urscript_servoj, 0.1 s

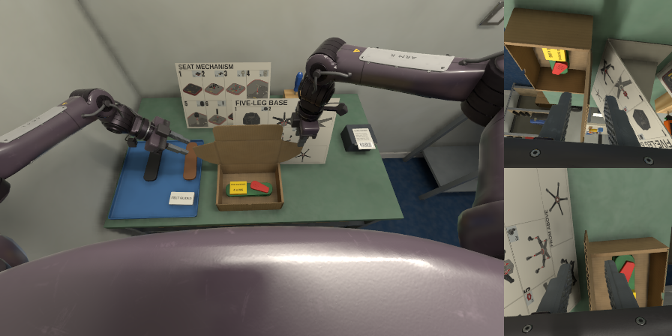R joints 90 35 -107 87 -73 0 53, 518 -178 1072, 1 -1 -100, -100 0 -1, 35. L joints 59 53 -77 72 -61 30 16, 519 224 1038, 0 -70 -71, 100 0 0, 35. Torso joints 944. Base. Camera 121 0 1635, 45 -2 -89, -3 -100 0
servoj([1.5698, 0.6078, -1.8609, 1.5217, -1.2785, 0.0011, 0.9182]) # right
rq_move(174) # right
servoj([1.0332, 0.9324, -1.3451, 1.2485, -1.0622, 0.5309, 0.2805]) # left
rq_move(174) # left
set_torso([0.944])
set_base([0.000, 0.000, 0.0000])

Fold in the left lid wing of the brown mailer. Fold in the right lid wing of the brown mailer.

servoj([1.5774, 0.5845, -1.9389, 1.5064, -1.2068, 0.0164, 0.9284]) # right
rq_move(180) # right
servoj([1.0086, 0.9045, -1.3470, 1.2415, -1.0310, 0.5124, 0.2902]) # left
rq_move(181) # left
set_base([0.000, 0.000, 0.0003])
